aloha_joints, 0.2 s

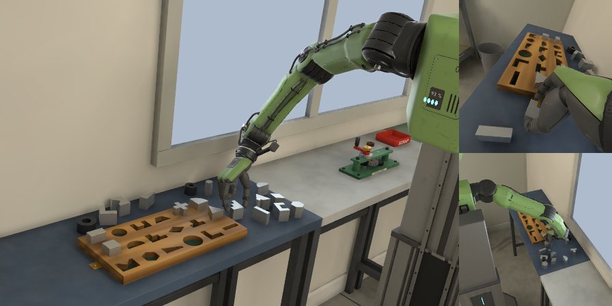R joints -57 57 59 43 75, 91 -534 39, 4 33 -94, 99 -15 -1, 28, tips 15 17 124, 15 77 125, 6 44 74, -10 40 66. Torso joints 894. Camera 1181 476 786, -67 -65 -37, -73 68 12
[-0.995, 0.993, 1.036, 0.744, 1.315, 0.30, 0.015, 0.017, 0.124, 0.015, 0.077, 0.125, 0.006, 0.044, 0.074, -0.010, 0.040, 0.066, 0.894]

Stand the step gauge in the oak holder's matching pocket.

[-0.981, 0.977, 1.032, 0.730, 1.288, 0.30, 0.015, 0.017, 0.124, 0.014, 0.077, 0.125, 0.006, 0.044, 0.074, -0.010, 0.040, 0.066, 0.894]
